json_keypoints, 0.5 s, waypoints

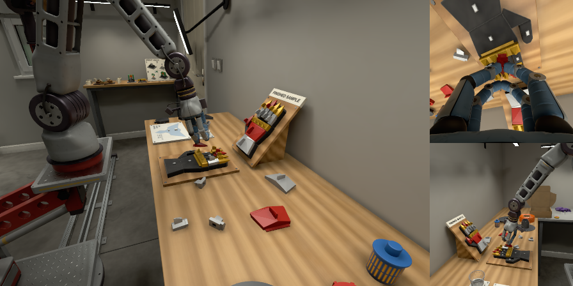R 718 -164 115, 24 -12 -96, 42 91 -1, 0, tips 18 -5 146, 18 10 146, -18 4 145, -18 -5 145. Base. Camera 519 -801 409, 33 84 -43, 93 -36 0
{"arm": {"points": [689.2, -150.1, 231.0, 713.4, -173.2, 115.4, 721.8, -155.1, 115.2], "thumb": [18.3, -4.9, 145.6], "index": [18.4, 10.1, 145.6], "middle": [-18.4, 4.1, 145.2], "ring": [-18.4, -5.0, 145.0]}, "base": [0.0, 0.0, 0.000]}

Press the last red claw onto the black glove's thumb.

{"arm": {"points": [676.9, -89.9, 203.9, 708.4, -101.8, 88.2, 709.4, -81.0, 88.2], "thumb": [18.4, 24.8, 125.2], "index": [18.4, -31.7, 114.9], "middle": [-18.4, -35.1, 113.1], "ring": [-18.4, 34.3, 113.8]}, "base": [0.0, -0.1, 0.000]}
